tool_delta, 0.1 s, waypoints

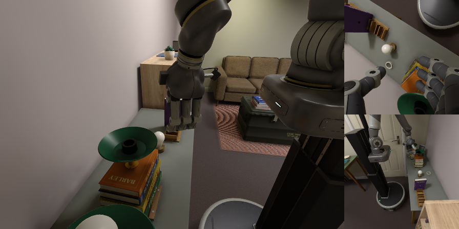R 13 230 450, -15 93 34, 29 37 -88, 68, tips 0 -47 176, 30 44 178, 0 45 178, -30 44 178. Base. Camera 510, 1 46 89, 100 -2 0

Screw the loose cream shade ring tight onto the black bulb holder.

R477433565477511534501t500499500i500500500m500500500r500500500 B500500500
